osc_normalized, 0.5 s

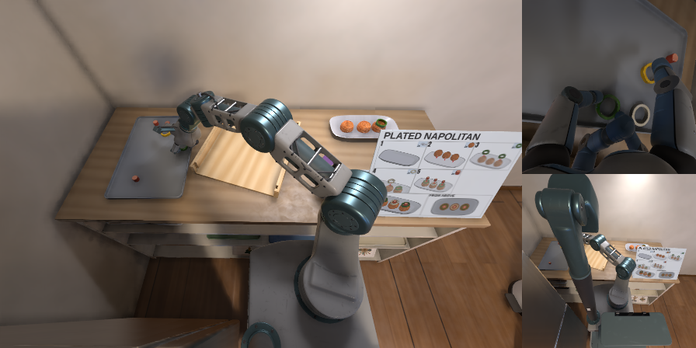R 584 486 24, 22 44 -87, 90 -44 0, 36, tips 0 -27 159, 100 0 155, 0 28 159, 24 0 99. Base. Head 0 58. Camera 9 163 700, 54 0 -84, 0 -100 0

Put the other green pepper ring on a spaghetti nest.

[0.102, -0.399, 0.324, 0.008, -0.003, -0.322, 0.72, 0.000, 0.000, 0.000, 0.000, 0.000, 0.000, 0.000, 0.056, 0.010, 0.000, 0.000, 0.000, 0.000, 0.000, 0.000, 0.000, 0.000]
